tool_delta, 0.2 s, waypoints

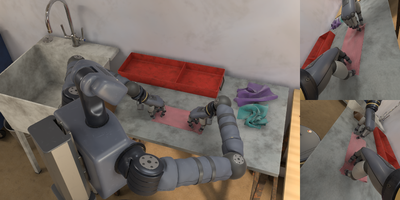R 155 1125 995, -1 100 0, -86 -1 52, 14, tips 15 27 124, 15 69 126, 6 43 74, -10 41 66, -21 40 59. L -28 1125 1083, 3 100 0, -98 3 -21, 13, tips 15 -26 125, 15 -66 125, 7 -44 74, -10 -40 66, -21 -39 60. Base. Camera 1141, -4 68 73, 100 6 0

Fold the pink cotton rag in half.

R498499502499500500508t500494501i499503500m500500500r500500500l500500500 L500500502500500500504t499504500i500500500m500500500l500500500 B500500500
